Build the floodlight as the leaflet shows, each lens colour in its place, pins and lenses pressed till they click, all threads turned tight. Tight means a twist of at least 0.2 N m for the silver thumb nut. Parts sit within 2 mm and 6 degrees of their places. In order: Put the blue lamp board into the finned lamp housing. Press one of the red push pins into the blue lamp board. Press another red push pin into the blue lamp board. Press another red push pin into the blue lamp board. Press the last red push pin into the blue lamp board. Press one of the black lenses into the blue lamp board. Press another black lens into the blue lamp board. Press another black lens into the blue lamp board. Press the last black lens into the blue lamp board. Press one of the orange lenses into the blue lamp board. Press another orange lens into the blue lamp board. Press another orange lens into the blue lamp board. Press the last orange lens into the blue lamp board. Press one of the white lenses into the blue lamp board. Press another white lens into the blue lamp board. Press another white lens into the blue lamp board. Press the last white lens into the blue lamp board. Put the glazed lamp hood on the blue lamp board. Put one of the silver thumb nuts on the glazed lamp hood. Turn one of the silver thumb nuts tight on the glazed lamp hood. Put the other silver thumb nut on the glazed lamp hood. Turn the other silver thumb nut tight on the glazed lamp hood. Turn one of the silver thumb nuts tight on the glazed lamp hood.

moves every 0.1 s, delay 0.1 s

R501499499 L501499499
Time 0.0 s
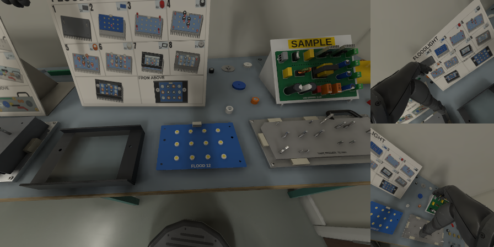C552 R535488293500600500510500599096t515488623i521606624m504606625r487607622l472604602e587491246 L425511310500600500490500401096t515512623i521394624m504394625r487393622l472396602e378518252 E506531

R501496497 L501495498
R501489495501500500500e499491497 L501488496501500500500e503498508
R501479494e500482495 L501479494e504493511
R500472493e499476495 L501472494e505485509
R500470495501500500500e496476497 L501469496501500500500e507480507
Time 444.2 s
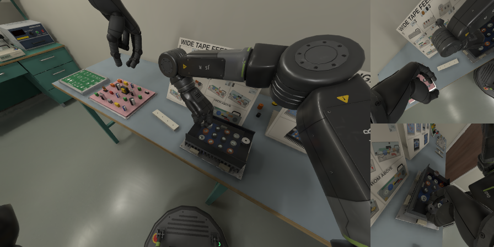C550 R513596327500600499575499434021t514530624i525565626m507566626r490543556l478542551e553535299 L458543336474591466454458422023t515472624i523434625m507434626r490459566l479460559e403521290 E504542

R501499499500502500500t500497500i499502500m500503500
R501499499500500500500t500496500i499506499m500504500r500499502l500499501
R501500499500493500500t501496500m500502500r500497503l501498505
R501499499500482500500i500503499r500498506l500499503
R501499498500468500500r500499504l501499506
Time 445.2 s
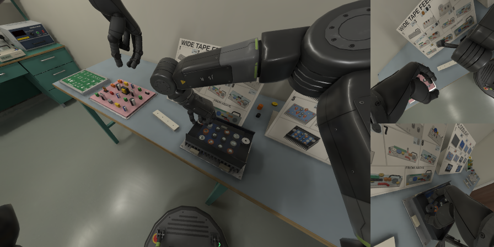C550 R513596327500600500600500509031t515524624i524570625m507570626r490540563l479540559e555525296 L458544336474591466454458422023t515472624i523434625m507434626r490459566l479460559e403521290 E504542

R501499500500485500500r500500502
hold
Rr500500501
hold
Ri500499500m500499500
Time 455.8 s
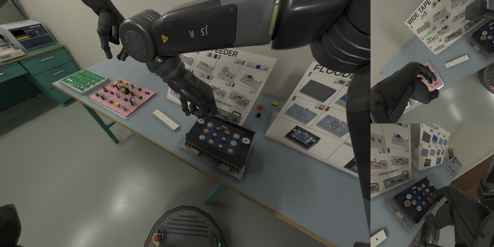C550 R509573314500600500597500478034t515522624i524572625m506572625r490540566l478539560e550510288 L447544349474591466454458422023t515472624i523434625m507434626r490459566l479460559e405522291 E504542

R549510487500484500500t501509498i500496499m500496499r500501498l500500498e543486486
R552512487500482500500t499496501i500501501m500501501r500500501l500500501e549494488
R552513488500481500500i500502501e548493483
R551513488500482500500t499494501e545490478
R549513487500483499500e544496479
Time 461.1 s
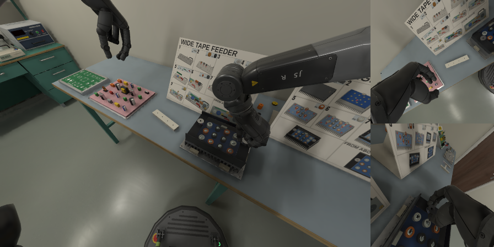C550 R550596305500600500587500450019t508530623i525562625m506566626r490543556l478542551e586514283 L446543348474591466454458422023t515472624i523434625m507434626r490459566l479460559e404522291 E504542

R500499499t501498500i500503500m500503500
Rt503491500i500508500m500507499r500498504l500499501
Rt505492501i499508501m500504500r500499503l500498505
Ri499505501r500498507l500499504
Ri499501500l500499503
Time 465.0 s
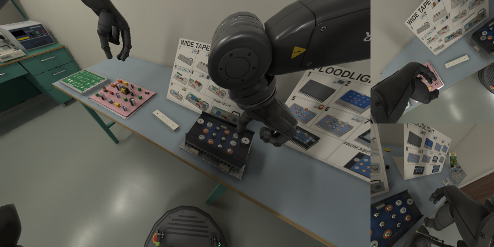C550 R542570293500600499600500491047t515516624i524578625m506577625r490541566l478540559e585499270 L447544349474591466454458422023t515472624i523434625m507434626r490459566l479460559e404522292 E504542

done
